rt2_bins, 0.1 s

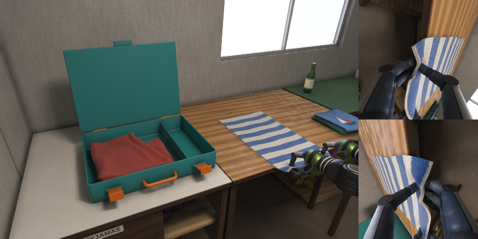R 482 166 12, 69 -21 -69, -66 21 -72, 0, tips 0 -6 142, 12 7 144, -12 7 144. L 535 327 12, 68 -23 -69, 66 -20 72, 0, tips 0 6 141, 12 -7 144, -12 -7 144. Base. Camera 252 1156 620, 68 -58 -46, -65 -76 -1

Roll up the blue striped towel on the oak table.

0 128 128 129 130 134 128 255 128 128 128 128 128 128 128 128 128 128 128 129 129 134 128 255 128 128 128 128 128 128 128 128 128 128 128 128
